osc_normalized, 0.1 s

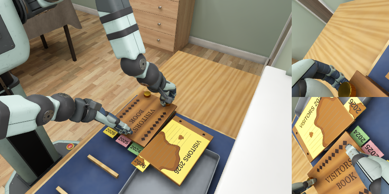R 432 180 145, 21 98 -3, 33 -10 -94, 25, tips 46 87 62, 22 121 81, 4 128 83, -14 119 86. L 489 340 68, 0 0 -100, -15 -99 0, 18, tips 13 -24 104, 20 -56 105, 6 -54 105, -9 -36 47. Base. Camera 717 -154 595, -40 61 -68, 84 55 1

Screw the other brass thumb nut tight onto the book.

[0.000, 0.000, 0.000, 0.000, 0.000, 0.000, 0.30, 0.000, 0.000, 0.000, 0.000, 0.000, 0.000, 0.000, 0.002, 0.009, 0.000, 0.000, 0.000, 0.000, 0.000, 0.000, -0.003, -0.005, -0.318, 0.92, 0.000, 0.000, 0.000, 0.000, 0.000, 0.000, 0.000, 0.000, 0.000, 0.000, 0.000, 0.000, 0.000, 0.000, 0.000]
